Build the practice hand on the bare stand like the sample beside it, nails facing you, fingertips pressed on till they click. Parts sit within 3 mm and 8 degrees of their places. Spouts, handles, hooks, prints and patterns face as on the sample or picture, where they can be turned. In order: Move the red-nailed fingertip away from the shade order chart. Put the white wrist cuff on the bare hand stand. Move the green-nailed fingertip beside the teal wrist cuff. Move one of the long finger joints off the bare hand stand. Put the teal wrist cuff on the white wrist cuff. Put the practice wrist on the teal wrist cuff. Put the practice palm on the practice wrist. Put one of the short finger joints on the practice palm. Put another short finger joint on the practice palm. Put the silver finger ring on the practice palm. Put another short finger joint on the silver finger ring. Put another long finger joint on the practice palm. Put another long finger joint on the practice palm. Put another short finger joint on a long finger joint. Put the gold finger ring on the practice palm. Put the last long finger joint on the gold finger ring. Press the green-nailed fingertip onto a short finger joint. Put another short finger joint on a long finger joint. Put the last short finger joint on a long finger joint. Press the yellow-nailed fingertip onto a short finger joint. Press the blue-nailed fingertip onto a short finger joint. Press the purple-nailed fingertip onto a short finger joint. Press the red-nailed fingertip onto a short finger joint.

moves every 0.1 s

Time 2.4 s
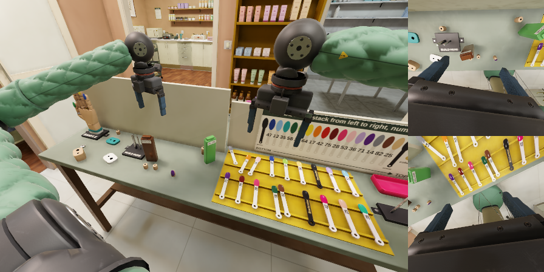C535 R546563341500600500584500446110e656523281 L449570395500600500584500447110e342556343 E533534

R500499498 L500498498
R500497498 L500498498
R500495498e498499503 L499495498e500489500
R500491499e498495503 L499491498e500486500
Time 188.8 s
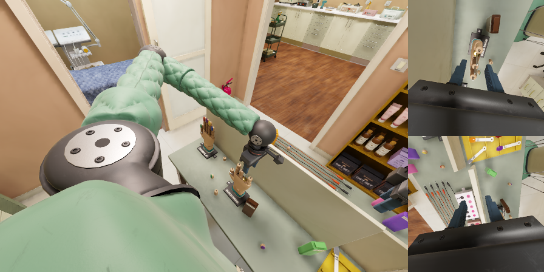C546 R624615295500600500420500440040e674551180 L548650345500600500420500440040e447563414 E553546

R493496502 L518467499
R484493506 L524460502
R471492511 L528458508
R460493516 L529460515
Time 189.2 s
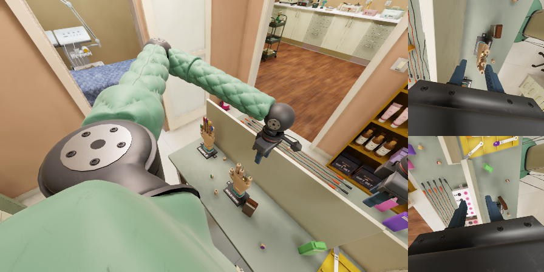C546 R617613298500600500420500440040e674550186 L557634347500600500420500440040e453557415 E553546

R452495520e497499548 L530463523e518482502
R449496522e495498552 L529467529
R450496522 L527474534
R450497521 L526479538
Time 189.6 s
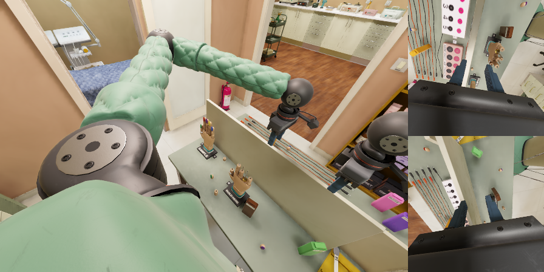C547 R594612309500600500420500440040e672549207 L571620362500600500420500440040e458550415 E553546

R449499521 L526484542
R451498521 L524488542
R450498521e482502554 L522492542
R451500521e481503552 L518495538
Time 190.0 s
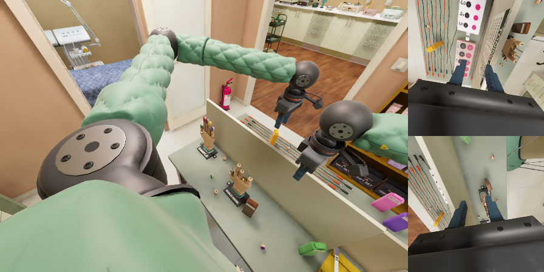C547 R573612318500600500420500440040e665550230 L581616380500600500420500440040e460549414 E553546

R449502521e478507553 L513496529
R450504520e476508550 L507497517
R451507520e474509548 L503498507
R452510520 Le507498500
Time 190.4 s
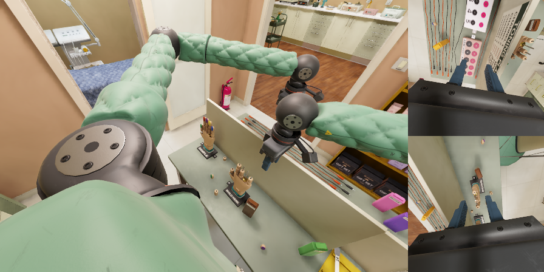C547 R551614328500600500420500440040e654550252 L585615387500600500420500440040e461548414 E553546

R453515519
R455519519
R456525518
R459529517
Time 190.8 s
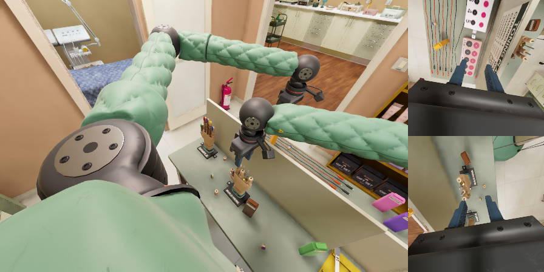C547 R532624337500600500420500440040e641556271 L585615387500600500420500440040e462547414 E553546

R463534516
R468538514
R472544511
R477546508
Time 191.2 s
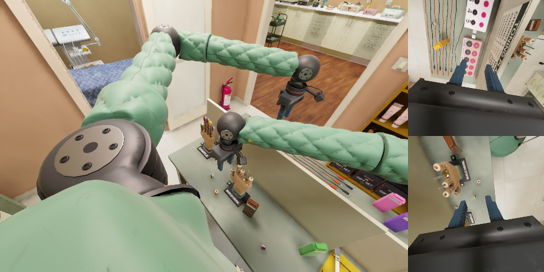C547 R519642343500600499420500440040e629567282 L585615387500600500420500440040e463547414 E553546

R482549506
R487550504
R490553502
R494552501
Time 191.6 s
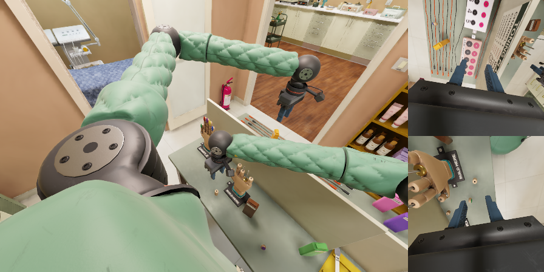C547 R514665345500600500420500440040e622580285 L585615387500600500420500440040e463547414 E553546

R497553500
R499552499
R500549498
R500545498
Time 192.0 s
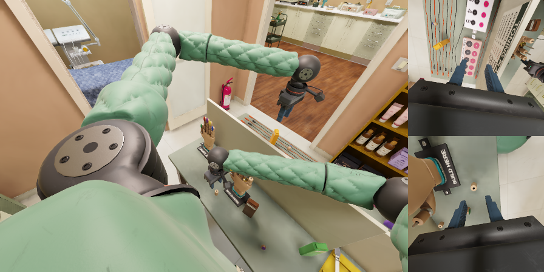C547 R514687345500600500420500440040e617593284 L585615387500600500420500440040e463547414 E553546

R500533498
R500521498
R500508499
hold
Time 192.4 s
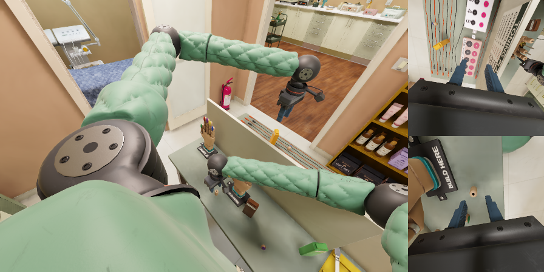C547 R514696345500600500420500440040e615599283 L585615387500600500420500440040e463547414 E553546

hold
R500499499
R500499499
hold
R500498498
R501498497 L499498498
hold
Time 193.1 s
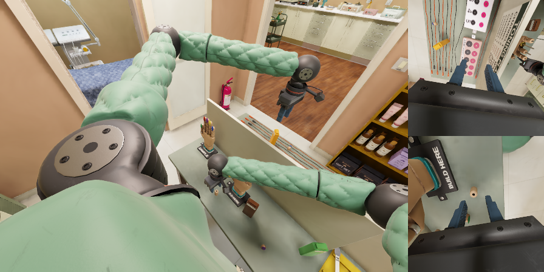C547 R514696345500600500420500440040e615599283 L585615387500600500420500440040e463547414 E553546

R500499498
hold
hold
R503507498
R505515498
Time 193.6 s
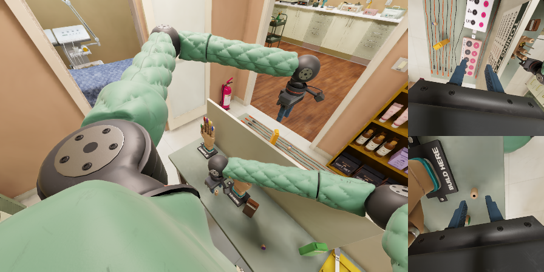C547 R515698345500600500420500440040e616599283 L585615387500600500420500440040e463547414 E553546

R504520498
R502521498
R501520498
R499516498
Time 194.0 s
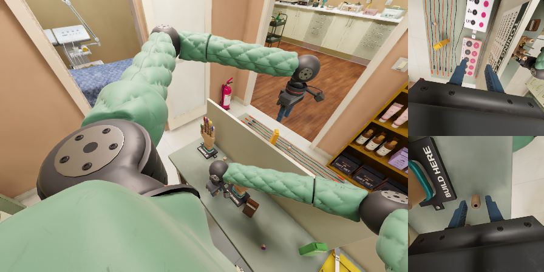C547 R516707344500600500420500440040e614604281 L585615387500600500420500440040e463547414 E553546

R500508499
R500501499
hold
hold
R500498499500500500460
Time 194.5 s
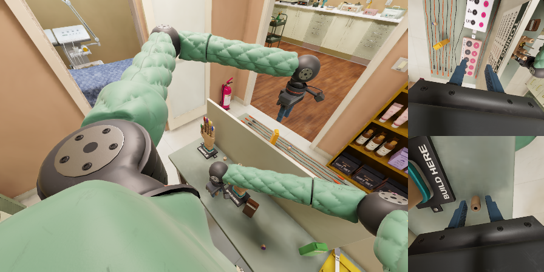C547 R516709344500600500420500440040e614606281 L585615387500600500420500440040e463547414 E553546

hold
hold
hold
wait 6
R498494498
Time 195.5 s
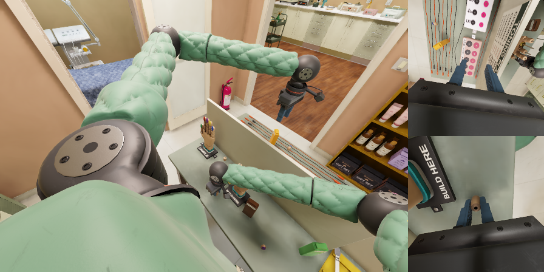C547 R516709344500600500420500440018e614606281 L585615387500600500420500440040e463547414 E553546

R495486498
R494473498
R496459499
R499450498e509473506
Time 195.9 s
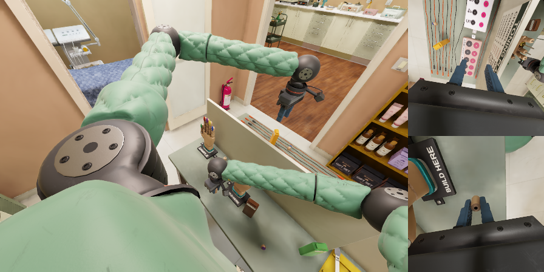C547 R514701344500600500420500440018e615601282 L585615387500600500420500440040e463547414 E553546

R501445498
R500444498
R500443499
R501442499
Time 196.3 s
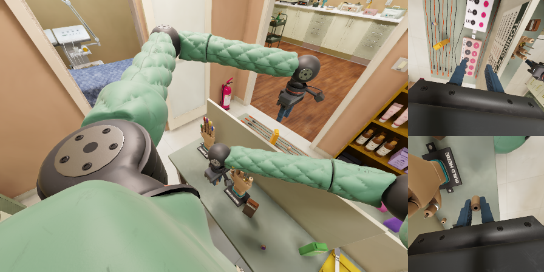C547 R514675344500600500420500440018e620587284 L585615387500600500420500440040e463547414 E553546

R501443499
R501444498
R502444498
R503446499
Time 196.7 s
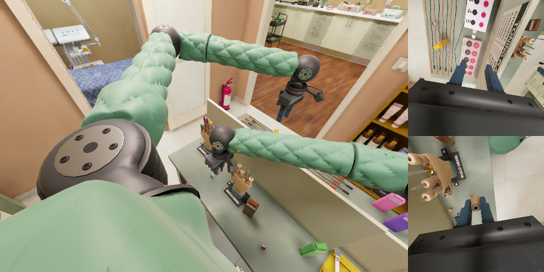C547 R515651344500600500420500440018e624574285 L585615387500600500420500440040e463547414 E553546

R504450499
R509462498
R516479498
R528490498
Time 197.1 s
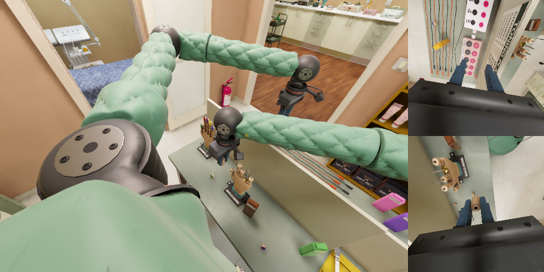C547 R518636344500600500420500440018e628566283 L585615387500600500420500440040e463547414 E553546

R541496498
R549499498
R552501497
R544508497
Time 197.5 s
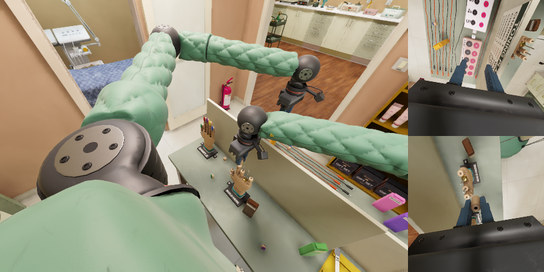C547 R536635344500600500420500440018e640564271 L585615387500600500420500440040e463547414 E553546

R530519498
R516525499
R505523499
R500515499
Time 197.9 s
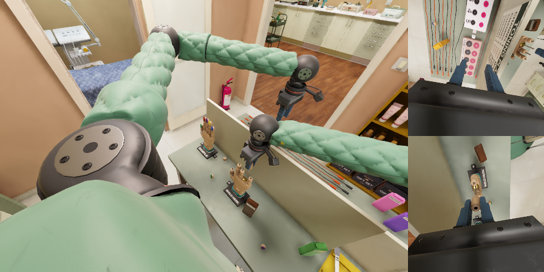C547 R547644344500600500420500440018e643568266 L584615387500600500420500440040e461547414 E553546

hold
hold
hold
hold
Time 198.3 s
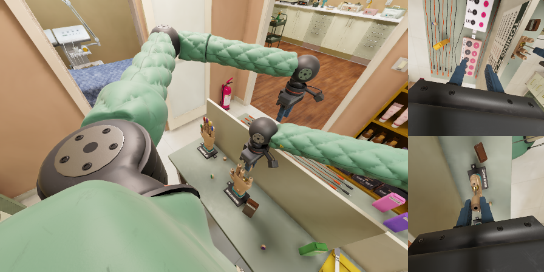C547 R547646344500600500420500440018e644569266 L585615387500600500420500440040e462547414 E553546

R500502498
R500506499
R500507499
R500507499
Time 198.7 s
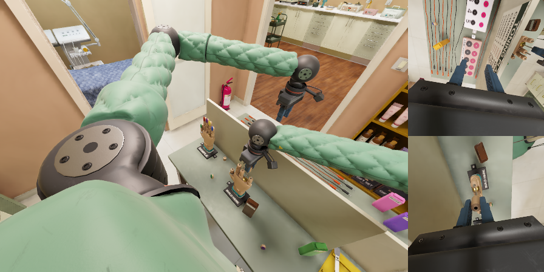C547 R547648344500600500420500440018e643570266 L585615387500600500420500440040e462547414 E553546

R500511498
R500515498
R500520498
R499524498
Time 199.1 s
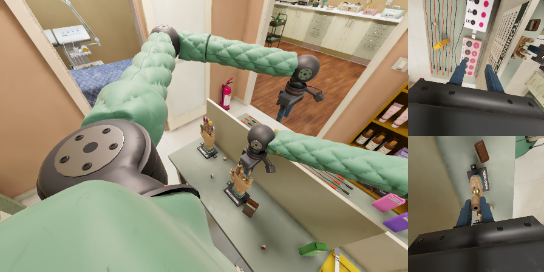C547 R547654344500600500420500440018e643574266 L585615387500600500420500440040e462547414 E553546

R499525498
R500523498
R500517499
R500510499
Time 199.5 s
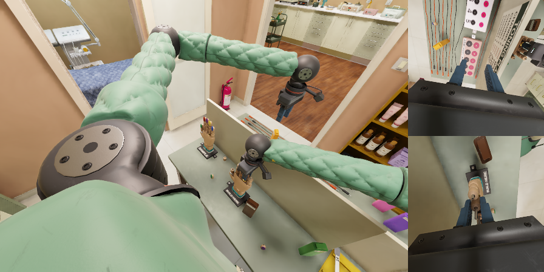C547 R547666344500600500420500440018e641580265 L585615387500600500420500440040e462547414 E553546

hold
R499500498
hold
hold
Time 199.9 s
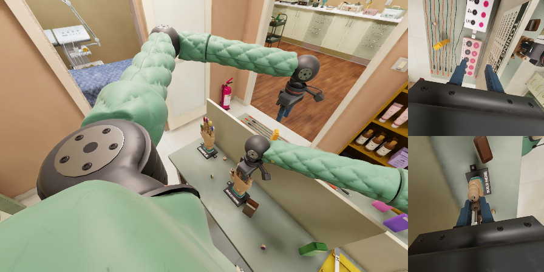C547 R547667344500600500420500440018e641581266 L585615387500600500420500440040e462547414 E553546

R500500498500500500521
hold
hold
hold
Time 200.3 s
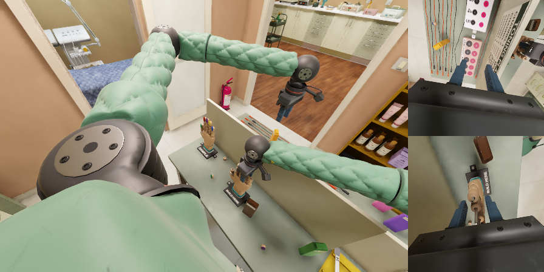C547 R547667344500600500420500440039e641581265 L585615387500600500420500440040e462547414 E553546

hold
hold
R499496499
R499489499
R500479498e501489502
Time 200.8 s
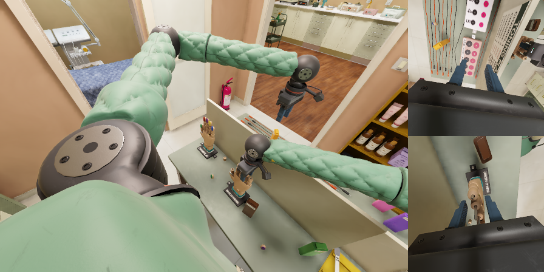C547 R547664344500600500420500440039e641580266 L585615387500600500420500440040e462547414 E553546

R500465498e503481502
R501454498500501500500e505475501
R507449494500503500500
R515450489500506500500
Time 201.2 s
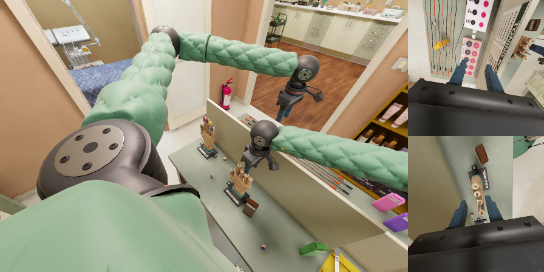C547 R550646342500600500418500442039e644570265 L585615387500600500420500440040e462547414 E553546

R527458481500507500500
R536465476500508500500 L499498497
R541474473500508501500 L491498495
R543479472500508500500 L480499493500501500500
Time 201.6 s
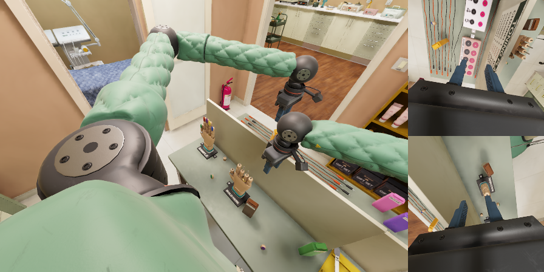C547 R563633334500600501413500451039e655561250 L583615386500600500420500440040e460547414 E553546

R543483471499508500500 L465500491499501499500
R544485471499508500500 L453502489498502499500
R544488471500507500500 L447505487
R545489470500507499500e519491450 L446508486499502499500
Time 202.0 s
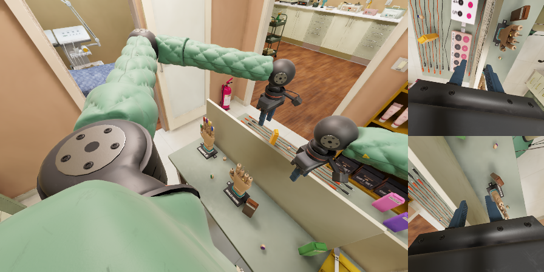C547 R584626321500600501407500462039e666557229 L562617382502600498419500442040e442550412 E553546

R548491469500508500500e516492449 L446513485498502499500e452506489
R548492469499508500500 L448517485
R548493470499508500500 L451521486498501500500
R547494470500508500500 L453526487498502499500
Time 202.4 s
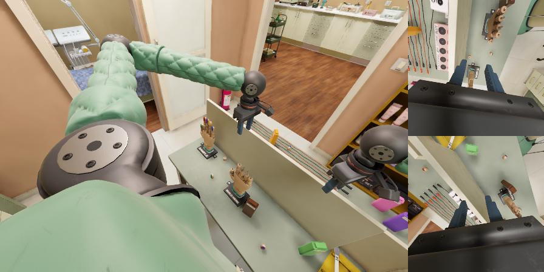C547 R605624309499600500403499474039e672554206 L541626377503600496417500444040e419553407 E553546

R547495470500508500500 L454532489498502499500
R546495470500507499500 L457536490499502499500
R546496471500507499500e503494456 L463539490499502499500
R547496470500508500500 L468543491498502500500
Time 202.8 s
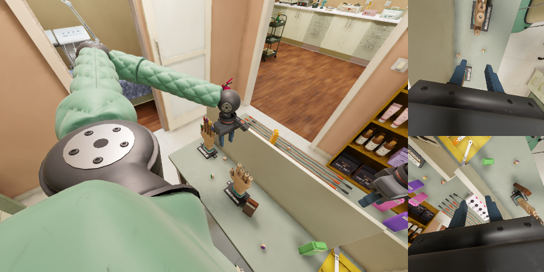C546 R626621297500600501401500485039e675551184 L523642373505600494416500446040e401555399 E553546

R547497470500508500500 L473547493498501500500
R547498470500508500500 L477550493499501499500
R548498469499508500500 L482553494499502499500e504505503
R547498469499508500500 L486554495499502499500
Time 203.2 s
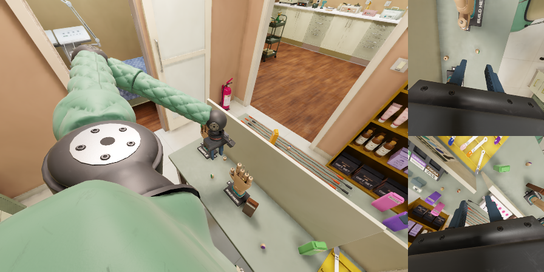C546 R646621285499600500400499497039e673552164 L514665371505599491414500448040e397558397 E553546

R546498470500508499500 L490553497499502499500
R546499470500507499500e494499470 L492553496498501499500
R546499470500507500500e494499473 L495550497498501499500
R546499470500508500500e494500474 L497547498
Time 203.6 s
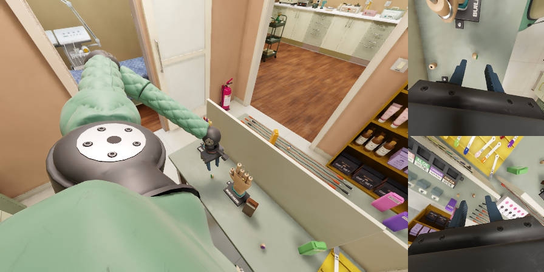C546 R666621272499600500400499508039e670551148 L511689371506599488413500450040e404563400 E553546

R546499470500508499500e494501477 L499536498500501499500
R546498470500508499500e494501480 L500521499
R547499469500508500500e494501482 L499510499
R547498469500508500500e495501486
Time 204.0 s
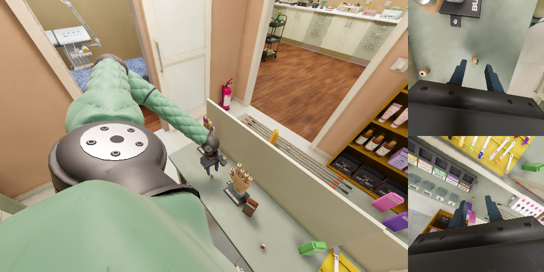C546 R686621260499600500402499520039e666551137 L511698370507599488413500451040e409567402 E553546

R547498469500508500500e495501488
R547499469500507499500e496501490 L500498499
R547500470500507499500
R547500470500508499500
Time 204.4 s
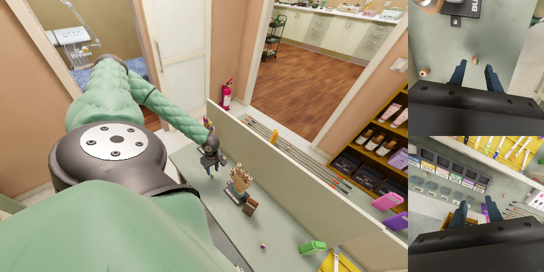C546 R707621248500600500405500531039e663551130 L511697371507599488413500451040e409567403 E553546

R547501470500508500500
R546503470500508500500
R546506470500508499500e502502504
R544509471500508499500e504502508
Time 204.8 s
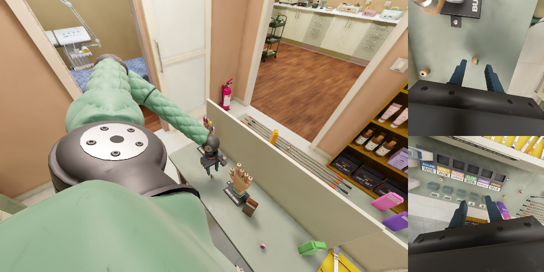C546 R725623237499600500409499541039e662552127 L511698371507599488413500451040e409567403 E553546

R544513471500508499500e504504509
R542517472500507499500
R542521473500507499500
R540526474500508500500
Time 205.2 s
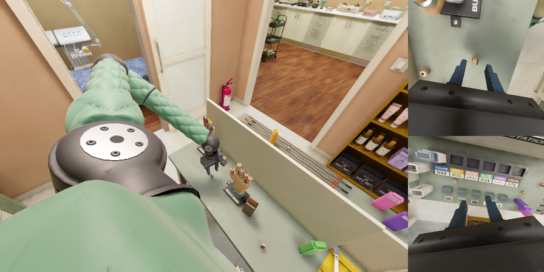C546 R746632223499600500415499552039e662554129 L511697371507599488413500451040e409567403 E553546

R536530477500508500500
R533534479500508499500
R530538481500508499500
R527543483500508499500
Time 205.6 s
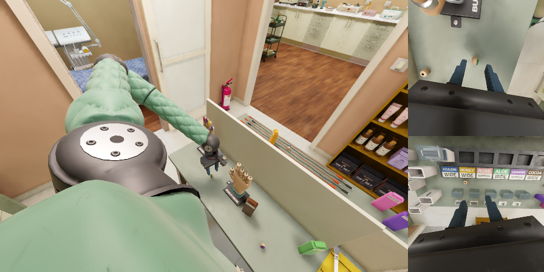C546 R761648215499600501422499562039e664560135 L511697371507599488413500451040e408567403 E553546

R522547486499507499500e509521532
R518548488499507499500
R514549491500508499500
R511553492500508499500
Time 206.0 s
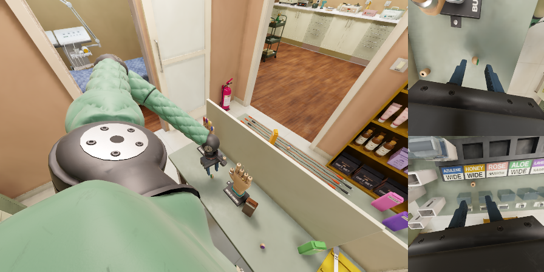C546 R769670209499600500429499571039e667570145 L511698371507599488413500451040e408567403 E553546

R508553495500508499500
R505553496500508499500
R502551498500507499500
R500545499500506500500
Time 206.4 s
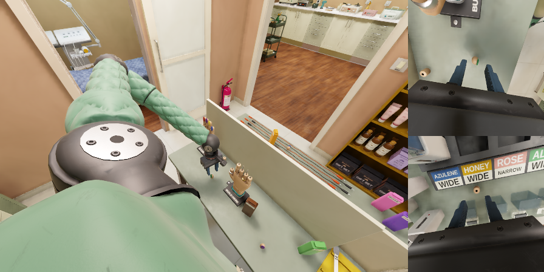C546 R771690208500600500437500577039e667583156 L511697371507599488413500451040e408567403 E553546

R499534500500504500500
R498521500
R498509500
hold
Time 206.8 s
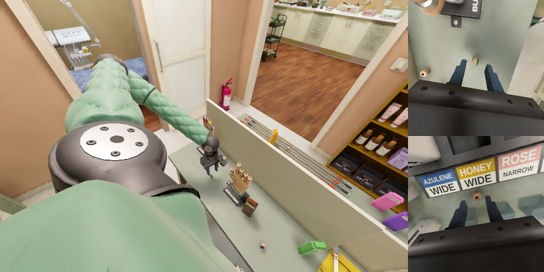C546 R771702208499600500440500580039e666590162 L511697370507599488413500451040e408567402 E553546

hold
hold
hold
hold
L499499500
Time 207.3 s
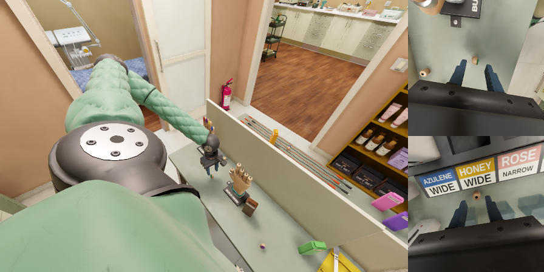C546 R771702208500600500440500580039e666590163 L511697371507599488413500451040e408567402 E553546

L499500501
hold
hold
hold
L499505500
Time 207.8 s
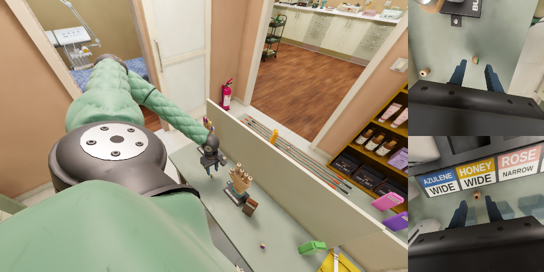C546 R771702208500600500440500580039e666590162 L511698371507599488413500451040e408567402 E553546

L499511500500501500500
L500515500
L500518500
L499519500e519508507
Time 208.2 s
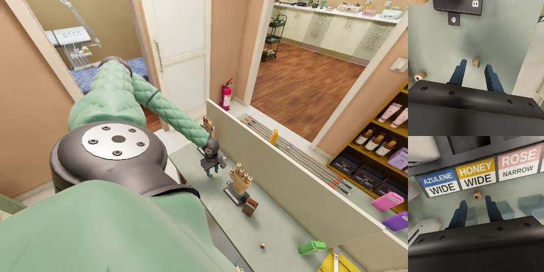C546 R771702208499600500440500580039e666590163 L511704371507599488413500451040e412570404 E553546

L499518500
L499514499
L498511498
L499506499
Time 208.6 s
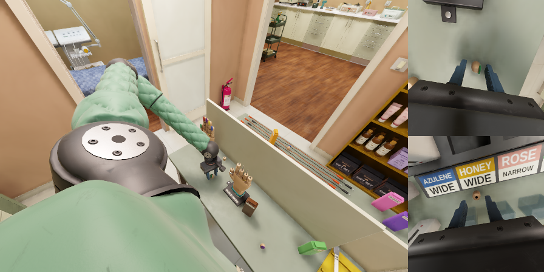C546 R771701208499600500440500580039e666590162 L510711371507599488413500451040e416572405 E553546

hold
hold
hold
L499499500500500500460
hold
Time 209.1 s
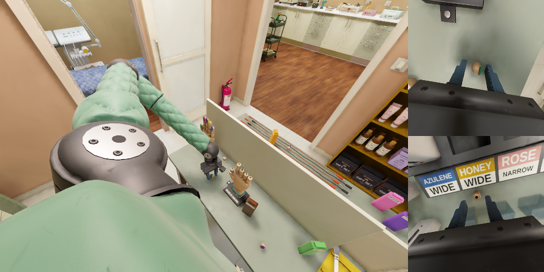C546 R771701208500600500440500580039e666590162 L511712371507599488413500451032e416573405 E553546

hold
hold
hold
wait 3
L499494499
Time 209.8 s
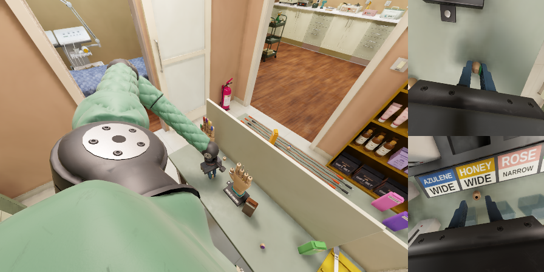C546 R771701208500600500440500580039e666590162 L511711371507599488413500451018e416573405 E553546

L499485499
L500472499500499500500
L501458500500498500500
L501449499500497500500
